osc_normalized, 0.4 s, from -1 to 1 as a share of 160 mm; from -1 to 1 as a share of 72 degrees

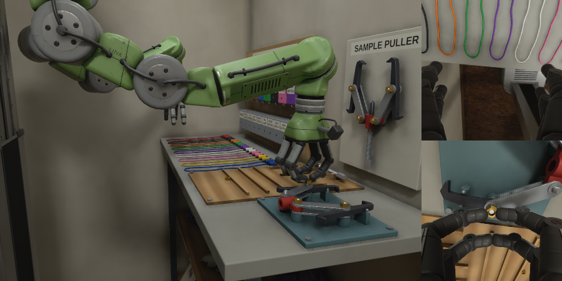R 550 -248 45, -1 7 -100, -99 -12 1, 8, tips 18 -11 130, 18 12 131, -18 7 128, -18 -6 128. L 393 355 119, 0 0 -100, 0 -100 0, 126, tips 18 74 147, 18 -74 147, -18 -74 147, -18 74 147. Base. Camera 153 -828 259, 30 94 -18, 95 -31 -1

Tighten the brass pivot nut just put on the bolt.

[0.080, -0.039, 0.000, -0.003, 0.002, -0.689, 1.00, 0.000, -0.010, 0.008, 0.000, 0.013, 0.002, 0.000, 0.007, 0.006, 0.000, -0.007, 0.007, 0.000, 0.000, 0.000, 0.000, 0.000, 0.000, -1.00, 0.000, 0.000, 0.000, 0.000, 0.000, 0.000, 0.000, 0.000, 0.000, 0.000, 0.000, 0.000, 0.000, 0.000, 0.000]
